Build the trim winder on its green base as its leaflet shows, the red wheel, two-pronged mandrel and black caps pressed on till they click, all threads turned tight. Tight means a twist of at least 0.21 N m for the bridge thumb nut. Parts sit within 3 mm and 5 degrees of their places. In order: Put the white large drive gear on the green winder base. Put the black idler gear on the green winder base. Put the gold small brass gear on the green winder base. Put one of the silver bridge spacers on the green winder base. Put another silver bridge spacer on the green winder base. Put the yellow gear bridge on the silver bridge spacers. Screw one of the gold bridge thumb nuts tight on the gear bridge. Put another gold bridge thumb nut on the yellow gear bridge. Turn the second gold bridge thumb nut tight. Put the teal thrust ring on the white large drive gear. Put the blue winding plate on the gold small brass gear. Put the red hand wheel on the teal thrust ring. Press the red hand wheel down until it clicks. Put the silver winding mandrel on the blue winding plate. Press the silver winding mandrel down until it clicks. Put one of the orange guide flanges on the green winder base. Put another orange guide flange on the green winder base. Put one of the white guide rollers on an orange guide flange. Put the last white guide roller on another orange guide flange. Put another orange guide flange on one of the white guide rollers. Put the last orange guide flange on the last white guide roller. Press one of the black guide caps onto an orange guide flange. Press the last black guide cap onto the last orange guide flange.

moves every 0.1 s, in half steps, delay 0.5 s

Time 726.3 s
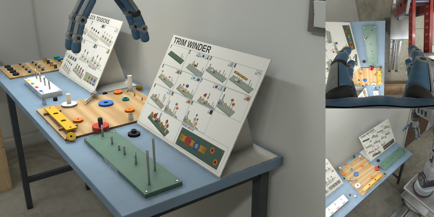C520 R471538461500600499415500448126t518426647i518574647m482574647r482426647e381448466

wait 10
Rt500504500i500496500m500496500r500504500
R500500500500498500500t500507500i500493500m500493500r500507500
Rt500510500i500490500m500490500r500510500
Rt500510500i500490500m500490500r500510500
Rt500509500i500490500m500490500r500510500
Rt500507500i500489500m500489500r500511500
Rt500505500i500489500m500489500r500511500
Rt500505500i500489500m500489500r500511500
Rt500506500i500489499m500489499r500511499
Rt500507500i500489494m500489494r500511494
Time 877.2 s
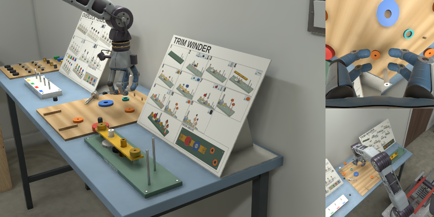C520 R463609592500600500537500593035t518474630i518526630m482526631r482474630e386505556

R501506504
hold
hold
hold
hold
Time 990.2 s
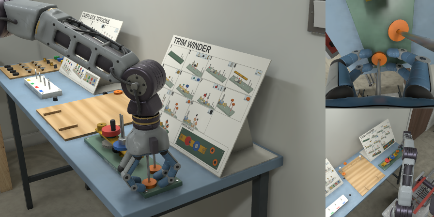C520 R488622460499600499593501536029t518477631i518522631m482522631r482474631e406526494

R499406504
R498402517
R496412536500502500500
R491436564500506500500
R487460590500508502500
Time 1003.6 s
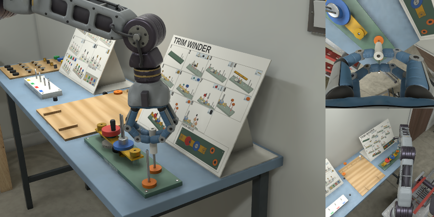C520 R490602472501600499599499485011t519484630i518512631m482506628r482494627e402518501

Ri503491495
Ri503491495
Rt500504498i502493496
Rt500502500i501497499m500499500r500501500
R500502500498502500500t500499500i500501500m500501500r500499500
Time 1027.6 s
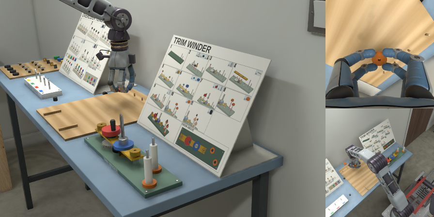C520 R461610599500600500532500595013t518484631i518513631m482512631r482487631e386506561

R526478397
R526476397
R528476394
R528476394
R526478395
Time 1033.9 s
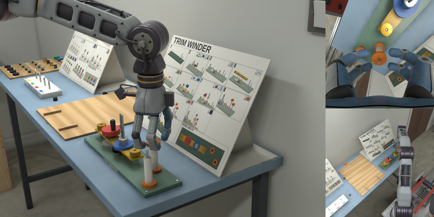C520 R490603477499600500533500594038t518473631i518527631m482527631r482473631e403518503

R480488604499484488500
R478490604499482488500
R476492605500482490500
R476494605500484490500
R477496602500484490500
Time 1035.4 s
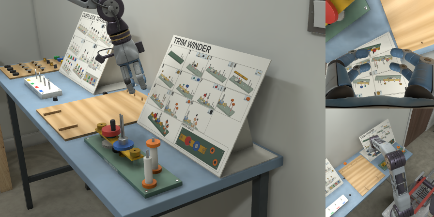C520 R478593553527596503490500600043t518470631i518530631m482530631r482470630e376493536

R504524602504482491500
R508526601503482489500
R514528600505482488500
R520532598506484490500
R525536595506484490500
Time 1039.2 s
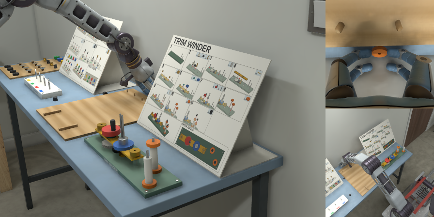C520 R489623629546585528448500585029t518477631i518522630m482522630r482476630e393518570

Rm500496501r500504501
Rm500496501r500504501
Rm500496500r500504500
Rm500495500r500505500
Rm500495500r500505500
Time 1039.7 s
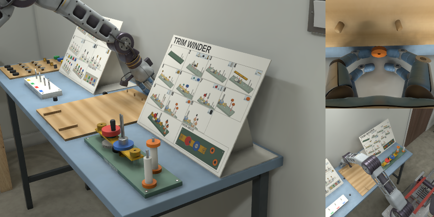C520 R489623629545585528448500585030t518475630i518522630m482517630r482481630e393518570

Rm500495500r500505500
Rm500495500r500505500
Rm500495500r500505500
Rr500505500
Rr500505500
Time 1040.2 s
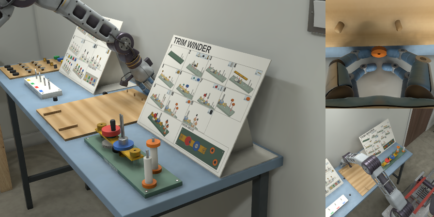C520 R489623629545585528447500585030t518475630i518522630m482511630r482486630e393518570

Rt500505500i500499500r500501499
Rt500508499i500495498m500495497r500504497
Rt500510498i500491497m500491495r500508495
Rt500509497i500488495m500489493r500510494
hold
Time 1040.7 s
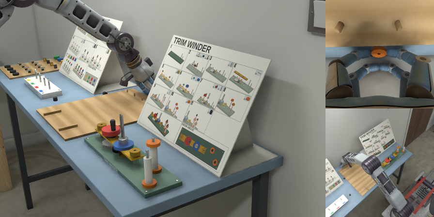C520 R489623629545585528447500585030t518475630i518522630m482506631r482492631e393518570

Rt500509496i500486494m500489494
Rr500510495
Ri500487495
hold
R500492498
R495476495500502500500
R484462477499504502500t501508497i500488495m500491495r500509496
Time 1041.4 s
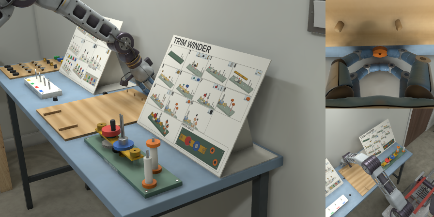C520 R489622629545585528447500585027t518479631i518522631m482504630r482493630e393518570

R467460448499506502500t501505497i500491496m500494496r500506497
R456466422497508503500t500504498i500492497m500495497r500505498
R457470409497508503500
R464474402497508503500t500505498i500491497m500494497r500506497
R469476396497508503500t500506497i500490496m500493496r500507496
R475478395497508503500t500507497i500489495m500492495r500508495
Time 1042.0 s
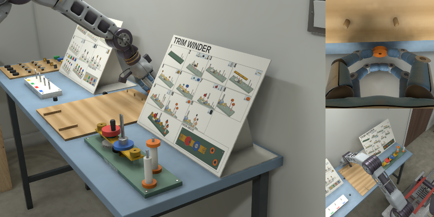C520 R487618627545585527449500586027t518480631i518523631m482504630r482493630e390514569

R481478396499508502500t500508496i500488494m500491494r500509494
R485478395499506502500t500507497i500489495m500492495r500508496
R489476394499506502500t500506497i500490496m500493496r500507497
R494476392499508502500t500505498i500492497m500495498r500505498
R499478393499508502500m500495497r500505497
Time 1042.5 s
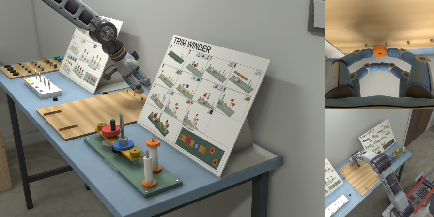C520 R477610603546586522455501589027t518479631i518522631m482504631r482493631e380500555

R501478393499506502500r500505497
R505476392499506502500
R507478393498508500500
R511478394500508500500t500505497
R513478394500506500500
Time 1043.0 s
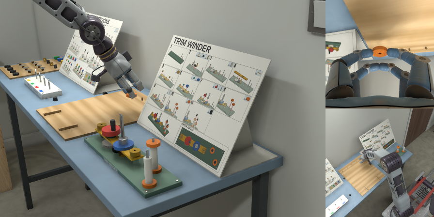C520 R473604574546587518461501592027t518479631i518522631m482504631r482493631e373492541

R515478393500506500500
R515480393500506500500
R519480392500506500500
R521482392500506500500
R522484394500506498500
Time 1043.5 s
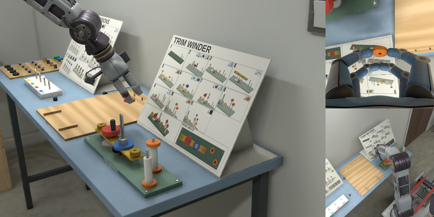C520 R475598545546588515467501594027t518479632i518522631m482504631r482493630e369489530

R522486394500506498500
R522488394501506498500
R524492393501504498500
R524494393501504498500
R524498393499506496500
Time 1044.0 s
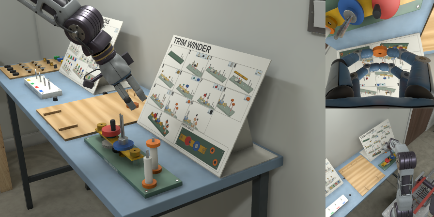C520 R480592516546588513471500596027t518479631i518522631m482504631r482493630e370489520

R522502394499506496500
R519506401501504496500
R514510414501504496500
R510512438
R505512462500502498500
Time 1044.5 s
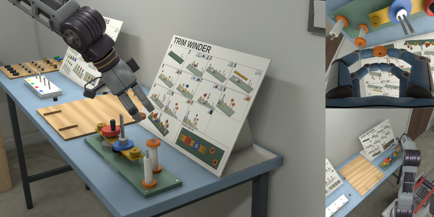C520 R486589487548587513475499597027t518479631i518522631m482504631r482493630e376494508

R501508479
R500502492
hold
hold
R500500500
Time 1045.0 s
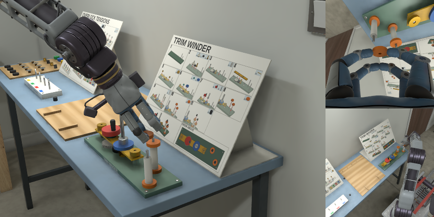C520 R491591463551585511479499598027t518479631i518522631m482504631r482493630e381501497

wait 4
R500512500500500498500
R498524500499500496500
R498526500
R498518500
R500512500
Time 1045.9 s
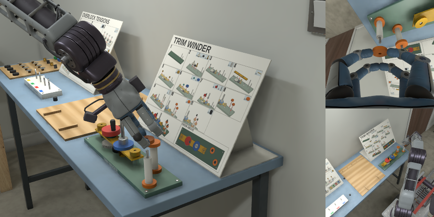C520 R491592461552585511480500598027t518479631i518522631m482504631r482493630e382502495

R500510500
hold
hold
hold
R500510500
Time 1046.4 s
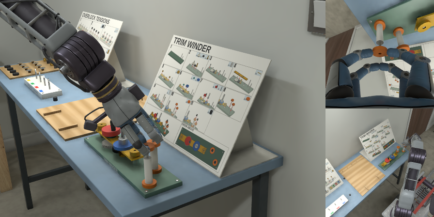C520 R491597461553584511480500598027t518479631i518522631m482504631r482493630e383502495

R500520500
R500522500
R500514500
R500508500
hold
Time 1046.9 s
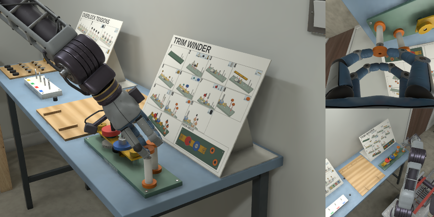C520 R491598461553584511480500598027t518480631i518522631m482504631r482493630e383503494

Rt500505498i501491496
Ri501490496m500493496r500506497
Ri501492497m500495497r500505497
R500502500500502500500t500502499i500497499m500498499r500502499
Rt500499500i500501500m500501500r500499500
hold
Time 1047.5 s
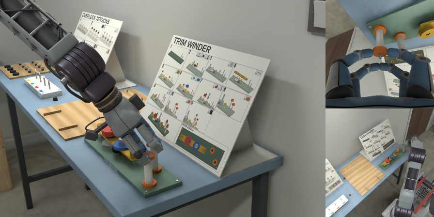C520 R491602461553584511480500598027t518479631i518522631m482504631r482493630e384504494

Rt500499500i500502500m500501500r500499500
Rt500498500m500501500r500499500
Rt500496500i500503500m500503500r500497500
Rt500494500i500506500m500508500r500492500
Rt500493501i500509501m500515500r500485500
Rt500492501i500511505m500520500r500483500
Rt500495500i500508506m500517500r500486500
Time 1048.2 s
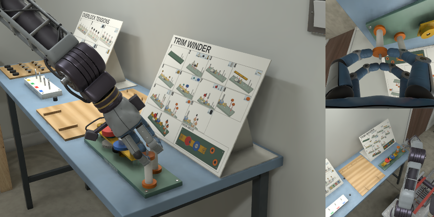C520 R491602461553584510480500598029t518478631i518523631m482506631r482491631e384504494

Ri500504503
R500498500500502500500t500501499i500500499m500505499
R500496500t500502499i500498497
R500478502i500497496
R496458507502500501500i500497496
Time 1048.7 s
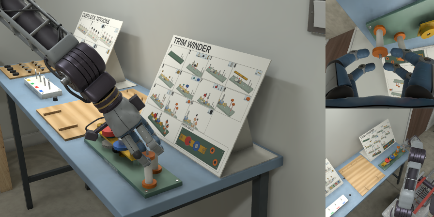C520 R491602461553584510480500598045t518470632i518532633m482519631r482479631e384504494

R478452536508500506500i500497497
R461460567513502509500i500498498
R449474586513502513500i500498499
R444484592514502515500
R443492594512504518500
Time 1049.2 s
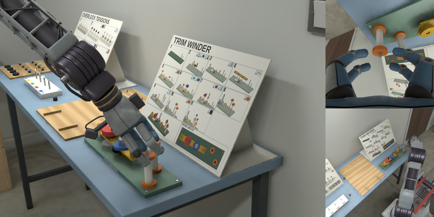C520 R491600461553584510481500598049t518469631i518534634m482529630r482471631e384503494

R443496594512504518500
R443498596510504516500
R443500594510504516500
R443502594508504517500
R445506594506504517500
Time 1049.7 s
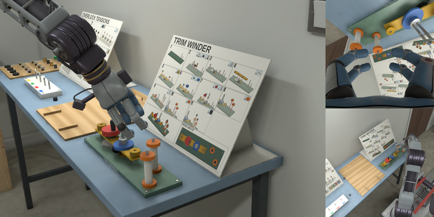C520 R480591478546587517484489598045t518470630i518531631m482530630r482471631e374494503

R443506596506506517500
R443508594504506517500
R443508594504506517500
R445510596502506518500
R445510596502506516500
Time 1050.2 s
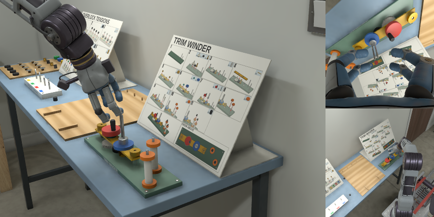C520 R464591504534591523491479597044t518470630i518531631m482530630r482471631e364487514

R445512596499506515500
R445514596499506515500
R445514598497506515500
R445516596497508513500
R447516595497508511500
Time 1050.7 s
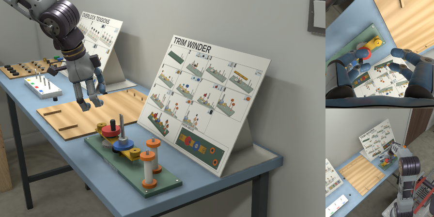C520 R448593530521595524500475597044t518470630i518530631m482530630r482471631e355483523

R447518597497508511500
R447518597495508512500
R447520597494508510500
R447520597494508510500
R449522597492508508500
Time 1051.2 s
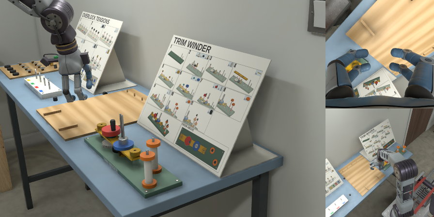C520 R433597555511597521510478597044t518470630i518531631m482530630r482471631e350482531

R452524598491508506500
R452526598493508506500
R452526598493508506500
R454528598493508504500
R455532595492508502500
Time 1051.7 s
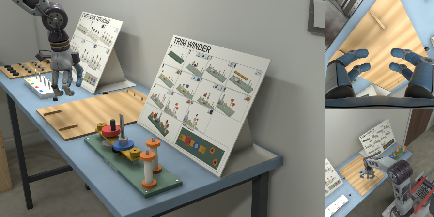C520 R418602581504599514519486597044t518470630i518530631m482530630r482471631e349482539

R463532583492508500500
R471530567494506499500
R482524544498504500500
R489518523500502500500
R496510509
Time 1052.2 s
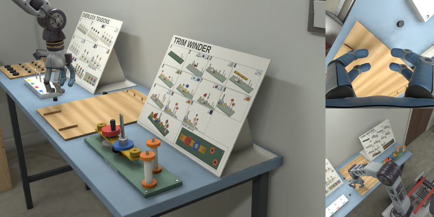C520 R405609607500600505527495596044t518470630i518530631m482530630r482471631e352486554

R499504502500500500500
R500500500
hold
Rt500503500i500498500m500499500r500502499
Rt500506500i500495500m500495500r500505499
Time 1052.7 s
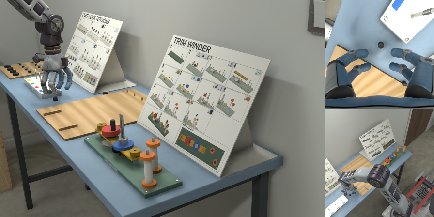C520 R398616622500600500532500595044t518470630i518530631m482530630r482471631e354491567

Rr500505500
Ri500495500m500495500r500505500
Rt500502500i500495500m500495500r500505500
Ri500495500r500504500
Rt500502500
Rt500503500
Rt500502499i500495498m500495498r500506498
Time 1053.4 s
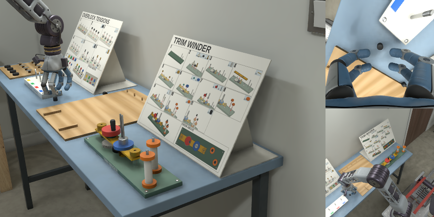C520 R398617623500600500532500595036t518475631i518527630m482526630r482474630e354492567

Rt500499500i500499500m500499500r500500501
Rt500500499i500498500m500498500r500502500
Rt500501501i500502501m500502501r500497501
hold
hold
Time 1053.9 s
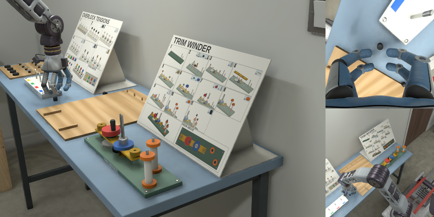C520 R398617623500600500532500595027t518478631i518521630m482521630r482479630e354492567

hold
R500514502
R500528502
R500534502
R500530500
R500524500
R500518500
R500510500
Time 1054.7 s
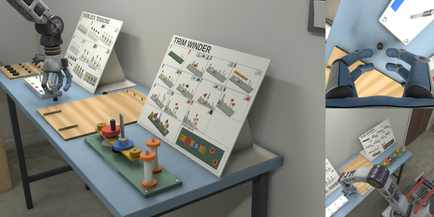C520 R398618623500600500532500595025t518479631i518521630m482521630r482479631e355492568

hold
hold
Rt500502500i500499500m500499500r500502500
Rt500506500i500495500m500495500r500505500
hold
